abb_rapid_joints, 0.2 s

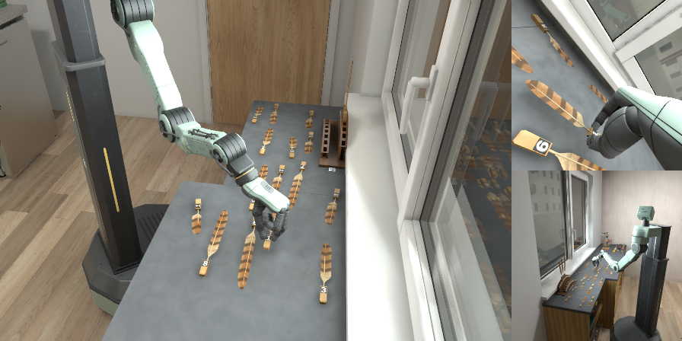R joints 86 36 74 12 -70 -44, 169 -736 801, -20 -23 -95, 67 -74 4, 3, tips 19 38 148, 22 68 150, 8 52 84, -13 49 74. Torso joints 526. Base. Camera -317 -1499 1643, 41 71 -57, 87 -49 1
MoveAbsJ [86.3,36.5,74.1,12.5,-69.8,-44.2], vmax, fine, tool0;
g_MoveTo 3.1;
Set_thumb [19.0,37.9,148.1];
Set_index [21.8,67.9,149.8];
Set_middle [7.9,52.2,84.3];
Set_ring [-13.3,48.9,74.2];
Set_torso [526.0];
Set_base [0.0,0.0,0.0];

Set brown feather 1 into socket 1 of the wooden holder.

MoveAbsJ [83.1,32.5,84.1,11.3,-73.7,-37.4], vmax, fine, tool0;
g_MoveTo 0.0;
Set_thumb [20.0,45.2,146.3];
Set_index [22.7,60.6,147.8];
Set_middle [7.9,52.2,80.3];
Set_ring [-13.3,49.9,71.2];
